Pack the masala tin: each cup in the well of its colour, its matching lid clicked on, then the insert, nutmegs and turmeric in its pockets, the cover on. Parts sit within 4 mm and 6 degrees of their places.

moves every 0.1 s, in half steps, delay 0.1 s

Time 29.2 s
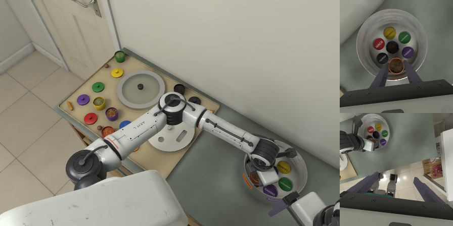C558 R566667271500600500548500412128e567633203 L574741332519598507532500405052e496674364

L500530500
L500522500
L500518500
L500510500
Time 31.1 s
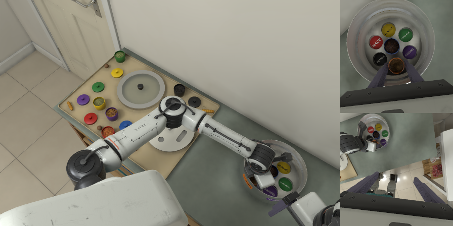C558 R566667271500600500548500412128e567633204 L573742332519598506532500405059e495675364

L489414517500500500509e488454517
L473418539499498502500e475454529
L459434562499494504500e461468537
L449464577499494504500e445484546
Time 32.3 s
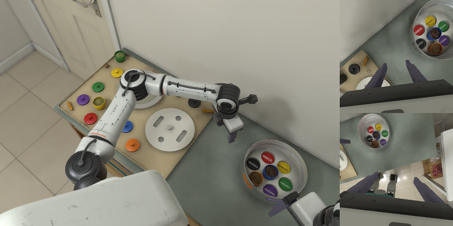C558 R566667271500600500548500412128e567633203 L541729378512599505543500410068e459669386

L441518587499492504500
L441516587499492504500
L440516589501494504500
L440516589501494504500e456494505
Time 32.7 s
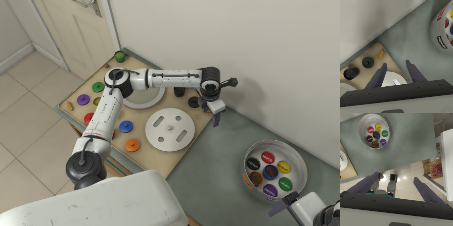C558 R566667271500600500548500412128e567633203 L529732395510599504547499412068e447671388

L441518587499494504500
L441516587499492504500
L440516589499492504500
L441516587499494504500
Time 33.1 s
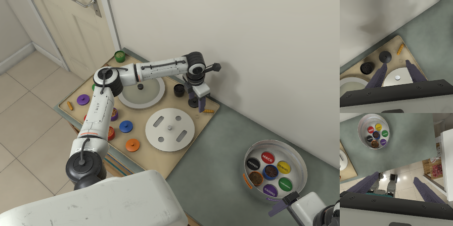C558 R566667271500600500548500412128e567633203 L514736417506600503552499415068e440670388

L442516583499494504500
L450514573501494504500
L461512560501496503500
L472508543
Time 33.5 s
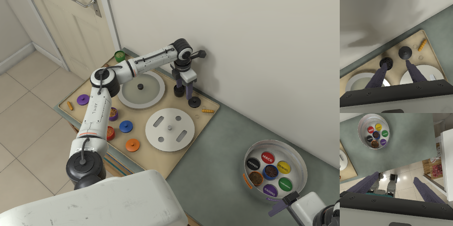C558 R566667271500600500548500412128e567633203 L503739433504600502555500417068e439672388

L482504527502498501500
L491502514
hold
hold
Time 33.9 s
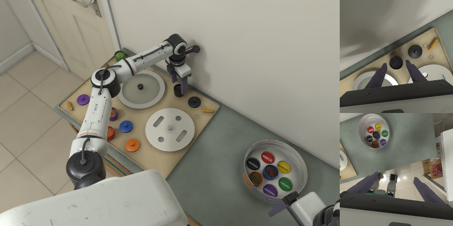C558 R566667271500600500548500412128e567633203 L500740437504600502556500417068e439672388

hold
hold
L501502503
L503506503
L504510501
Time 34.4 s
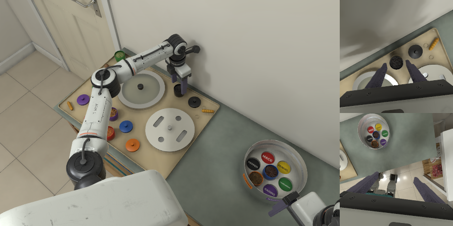C558 R566667271500600500548500412128e567633203 L501740437504600503556500417068e440672388

L502512501
L502512501
L500512500
L500512500
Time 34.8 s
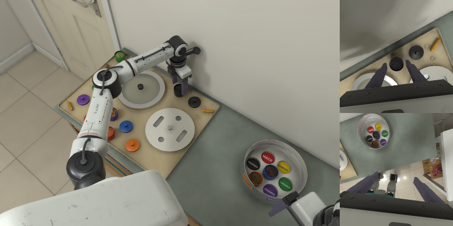C558 R566667271500600500548500412128e567633203 L501743437503600503556500417068e440673388

L500510500
L500510500
L500512500
L500512500
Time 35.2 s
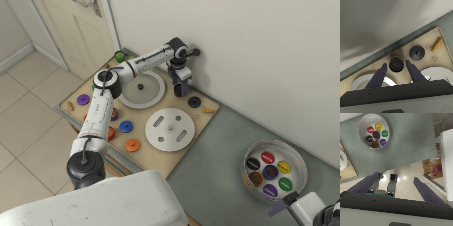C558 R566667271500600500548500412128e567633203 L501745437503600503556500417068e440674388

L500510500
L500506500
hold
hold
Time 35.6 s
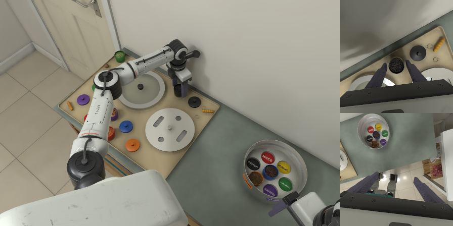C558 R566667271500600500548500412128e567633203 L501747437503600503556500417068e441674388

L500500500499500502460
L500500500499500502460
L500500500500500500460
hold
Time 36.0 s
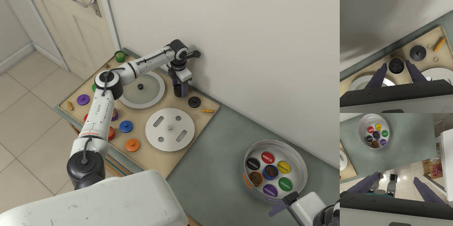C558 R566667271500600500548500412128e567633203 L501747437503600503556501417058e441674388

L500500500500500500460
L500500500500500500490
L500500500500500500490
L500500500498500499490
hold
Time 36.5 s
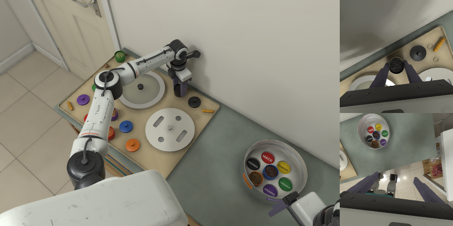C558 R566667271500600500548500412128e567633203 L501747437503600502556500417053e441674388

hold
hold
hold
L505482493e497486501
L512462485
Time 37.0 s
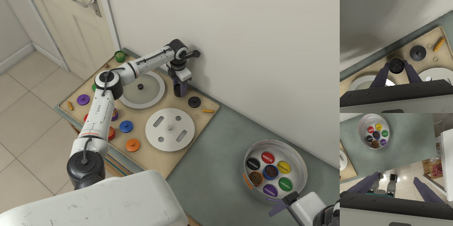C558 R566667271500600500548500412128e567633203 L502745436503600502556500417053e441673388

L527450467
L542450449500502500500
L545460446500516500500
L542472449500530500500
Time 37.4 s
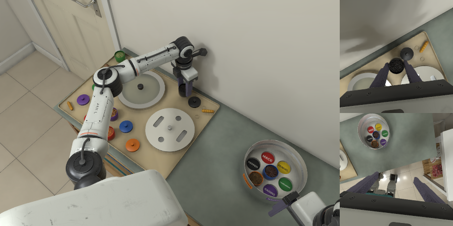C558 R566667271500600500548500412128e567633203 L509736428503600502552500414053e442670388

L543480447500534500500
L548480443500536500500
L552482438498536499500
L554482432498536499500e535490498
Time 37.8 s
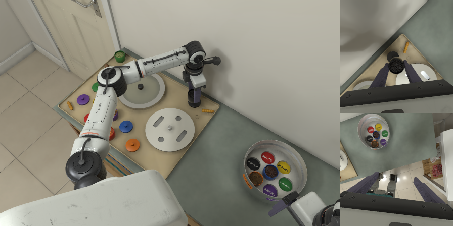C558 R566667271500600500548500412128e567633203 L520731415504600501527500404053e447670388

L559484426500536500500e540488495
L565486421500536500500
L565488419500536500500
L565486419498536499500
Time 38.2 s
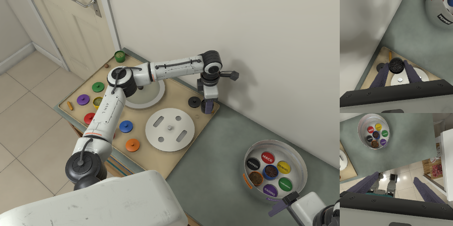C558 R566667271500600500548500412128e567633204 L534728398504600500499500400053e457668386

L565486419498534499500
L565486419500534500500
L565486419500536500500e566486471
L565486421500536500500
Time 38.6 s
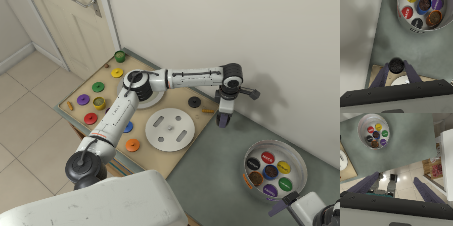C558 R566667271500600500548500412128e567633204 L548725381503600499472500404053e471667382

L561488426501536498500
L557490431501536498500
L553490436498536499500
L549492441500536500500
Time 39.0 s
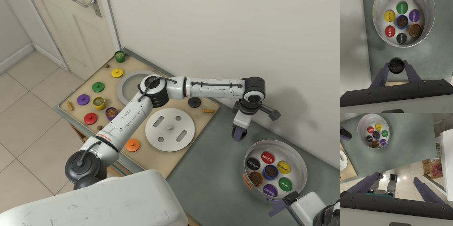C558 R566667271500600500548500412128e567633203 L561723365503600498447499415053e485665374

L543494447501534498500
L539496452501530498500
L539498452501518498500
L539500450500506500500e541490457
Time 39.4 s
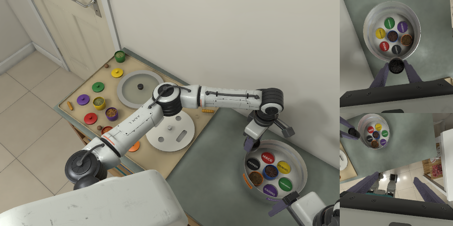C558 R566667271500600500548500412128e567633203 L570722354503600497430500428053e495665365

L531504462
L518506479
L509506493
L503504497
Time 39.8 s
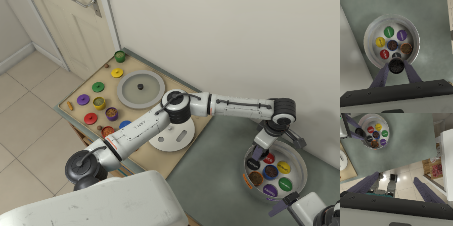C558 R566667271500600500548500412128e567633204 L575723349503600497430500429053e499664360

hold
hold
hold
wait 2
L501516498
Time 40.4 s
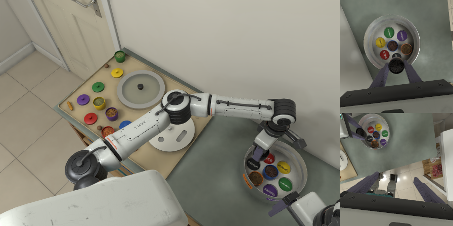C558 R566667271500600500548500412128e567633203 L575723349503600497430500429053e499664360

L501536498
L501556498
L500568500
L500566500
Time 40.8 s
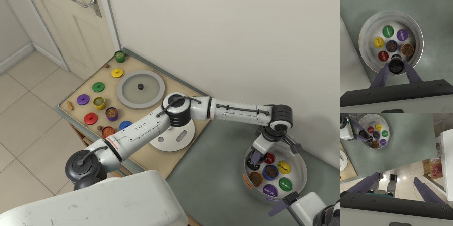C558 R566667271500600500548500412128e567633203 L575735348503600497430500429053e499670360

L500556500
L500542500
L500532500
L500524500
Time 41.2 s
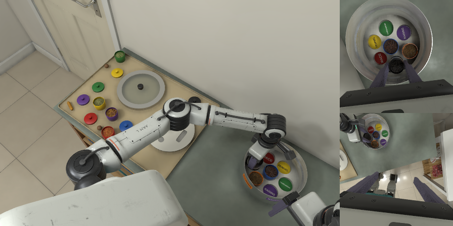C558 R566667271500600500548500412128e567633203 L575745348503600497430500429053e499675360

L500518500
L500510500
hold
hold
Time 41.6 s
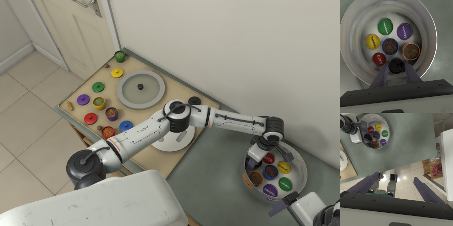C558 R566667271500600500548500412128e567633203 L575747348503600497430500429053e499677360

hold
hold
L500500500500500500514
L500500500500500500506
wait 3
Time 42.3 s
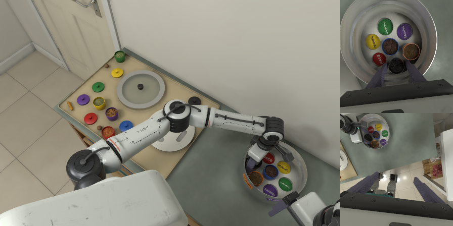C558 R566667271500600500548500412128e567633203 L575747348503600497430500429059e499677360

hold
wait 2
L500478500e499480504
L500454500
L500430500
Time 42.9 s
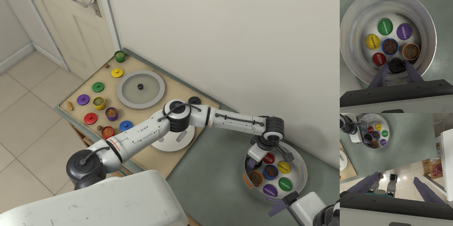C558 R566667271500600500548500412128e567633204 L575744348503600497430500429059e499673360

L496414501500500500509
L479408505500498500500
L456418510498496499500
L428452516498492499500
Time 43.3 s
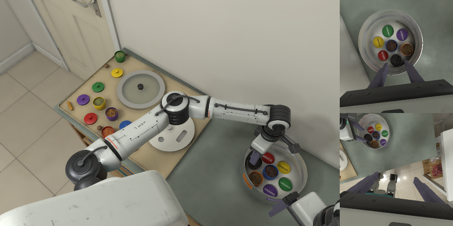C558 R566667270500600500548500412128e567633204 L572726349504600498431501428066e495665365

L407488522496488499500e418500572
L398508523496486499500e406508570
L396514522496488499500e401512562
L395518519496488499500
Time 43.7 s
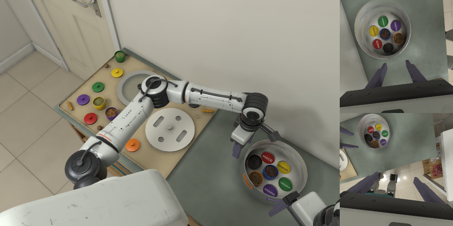C558 R566667271500600500548500412128e567633203 L552722353506600497437501422068e474667380

L397516520496488499500
L396516522496488501500
L396516522496488501500
L398516523496488499500
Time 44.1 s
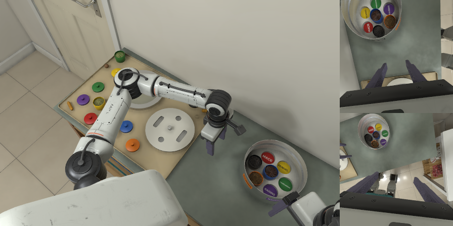C558 R566667271500600500548500412128e567633203 L530725358509599495445501417068e451669388

L396516522496488499500
L396516522496488499500
L399514521498486499500
L399514521498488499500
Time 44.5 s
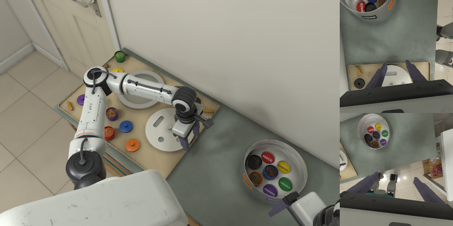C558 R566667271500600500548500412128e567633203 L504729363513599494454501411068e424669387

L398514523496488499500
L398514523497488497500
L398514523499488497500e380484437
L399514521498488499500e388488427
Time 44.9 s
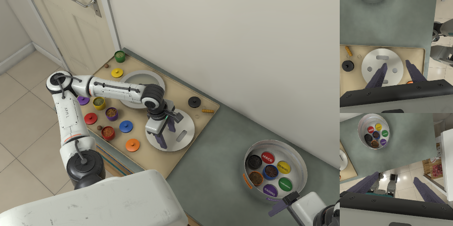C558 R566667271500600500548500412128e567633203 L482732368516599494463501407068e396666375

L401512521499488497500
L398514523499488497500
L396514524499488497500
L398514523499488497500
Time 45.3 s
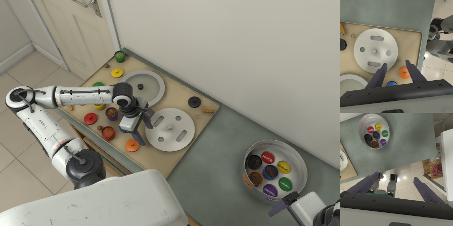C558 R566667271500600500548500412128e567633203 L459735372519598495471501404068e375662354

L398514523499488497500e447494400
L400512523499488497500e459498407
L405512521499488497500e467502414
L417510519500490500500e478500432
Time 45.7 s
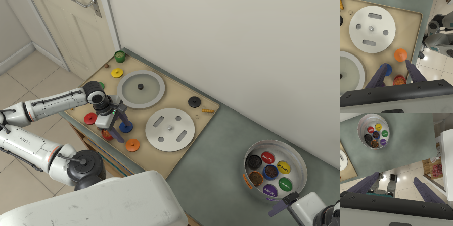C558 R566667271500600500548500412128e567634204 L438738377523597496480500402068e365661332

L431510515500492500500e489500454
L451508512500494500500e494500470
L468504507500496500500e495502479
L484502503
